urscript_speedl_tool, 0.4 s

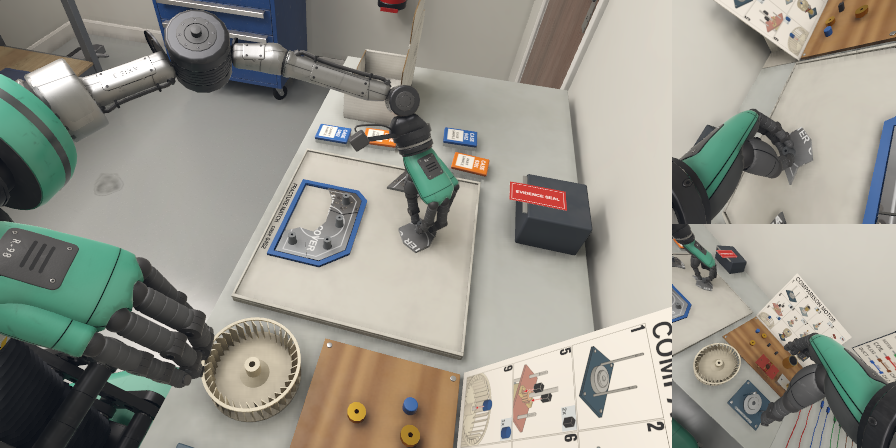R -164 337 176, 0 100 -1, 100 0 -2, 96, tips 15 -12 123, 21 106 124, 4 106 125, -13 107 122, -28 104 102. L 164 612 549, 1 100 0, -57 1 82, 7, tips 15 -36 124, 24 -57 125, 6 -59 126, -10 -40 64, -21 -39 57. Base. Camera 653, 1 75 66, 100 -2 0

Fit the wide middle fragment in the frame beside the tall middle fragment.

speedl(in_tool([0.000, 0.000, 0.000, 0.00, 0.00, 0.00]), a=5) # right
rq_move(0) # right
set_thumb([0.000, 0.000, 0.000]) # right
set_index([0.000, 0.000, 0.000]) # right
set_middle([0.000, 0.000, 0.000]) # right
set_ring([0.000, 0.000, 0.000]) # right
set_little([0.000, 0.000, 0.000]) # right
speedl(in_tool([-0.001, 0.000, -0.004, 0.00, 0.00, 0.00]), a=5) # left
rq_move(255) # left
set_thumb([0.000, 0.000, 0.000]) # left
set_index([0.000, 0.000, 0.000]) # left
set_middle([0.000, 0.003, -0.001]) # left
set_ring([0.000, 0.000, -0.006]) # left
set_little([-0.001, -0.003, -0.003]) # left
set_base([0.000, 0.000, 0.000])
